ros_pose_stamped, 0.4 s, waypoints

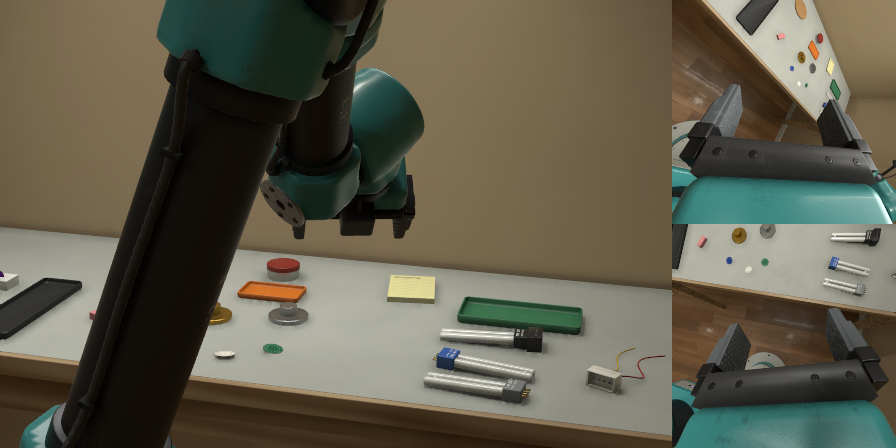R 487 -270 276, 69 27 -67, 36 -93 -1, 94. L 375 230 331, 82 -4 -58, 37 -73 57, 94. Camera -537 -560 581, 92 27 -28, 29 -96 1
right_pose: {position: {x: 0.4869, y: -0.2701, z: 0.2758}, orientation: {x: -0.897, y: -0.168, z: -0.401, w: 0.078}}
right_gripper: {position: 0.0940}
left_pose: {position: {x: 0.3753, y: 0.2298, z: 0.3311}, orientation: {x: 0.830, y: 0.317, z: 0.421, w: 0.183}}
left_gripper: {position: 0.0940}

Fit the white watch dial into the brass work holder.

right_pose: {position: {x: 0.4942, y: -0.2595, z: 0.2698}, orientation: {x: -0.897, y: -0.168, z: -0.401, w: 0.078}}
